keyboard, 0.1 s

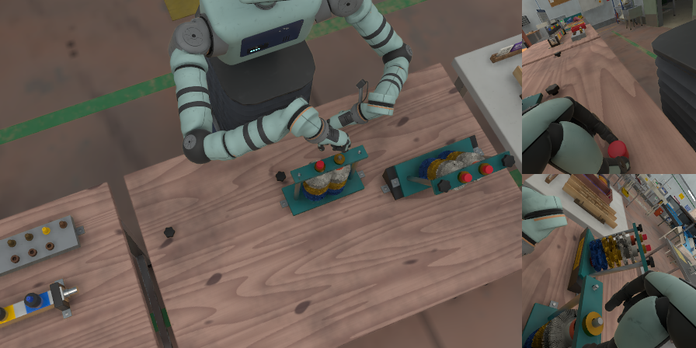R 173 1288 615, 1 100 0, 99 -1 -11, 28, tips 13 11 104, 13 68 105, 5 36 62. L 196 1507 812, -23 90 37, 85 0 52, 8, tips 13 -25 104, 14 -53 105, 6 -37 54. Base. Camera 1525, -1 92 39, 100 1 0

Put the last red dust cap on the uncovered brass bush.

R> a18 f7 w9 q2 x1 L> a2 r14 s7 x8
